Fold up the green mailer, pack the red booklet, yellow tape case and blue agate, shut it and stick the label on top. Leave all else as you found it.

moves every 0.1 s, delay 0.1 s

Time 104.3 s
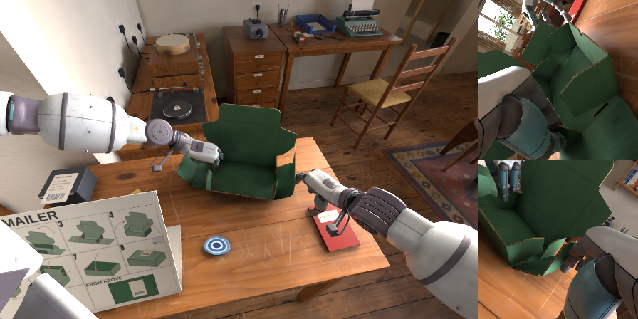C547 R552646346489594533470465589060t521502653i521612654m509555593e641596218 L478650383522590539403516518000t518452652i526437655m509444579e357545325 E529548

R458488502510522502500i501502500e456561500
R453487503505527500500
R452489505502528500500i501502500e426569525
R457495504500526499500
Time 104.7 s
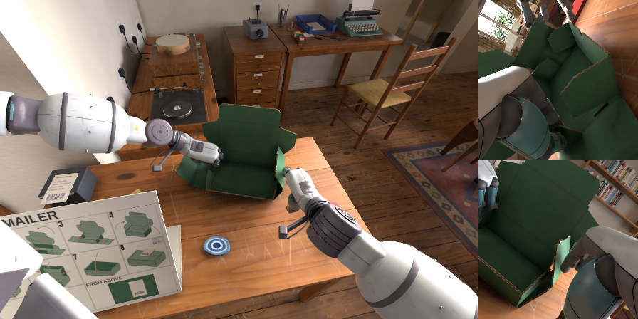C547 R536641348500590544501456590061t521502653i521614654m509555593e620621222 L478650383522590539403516518000t518452652i526437655m509444579e357545325 E529548

R465499504500521499500
R475500504500515499500
R486503502500508499500
hold
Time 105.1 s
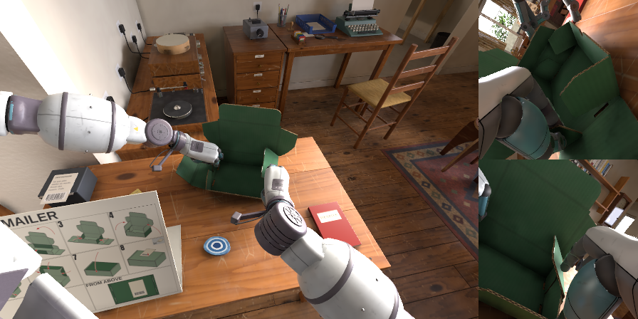C547 R526640349509590543521456587062t521502653i522615654m509555593e600634229 L478650383522590539403516518000t518452652i526437655m509444579e357545324 E529548

hold
Ri500498500
Rt500501500
R498502499502501499500t500504500i500495500
R496502497505502498500t500508500i500492500
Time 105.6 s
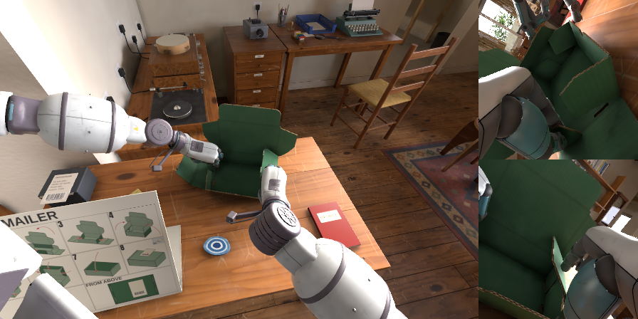C547 R526640349510590543521456587061t521503653i521615654m509555593e599634229 L478650383522590539403516518000t518452652i526437655m509444579e357545324 E529548

R496502497507502498500t500510500i500489500 Lt509473489
R498502501505501499500t500511500i500488501
R500502504503501499500t500498500i501487501
R500501505503500499500i501487500
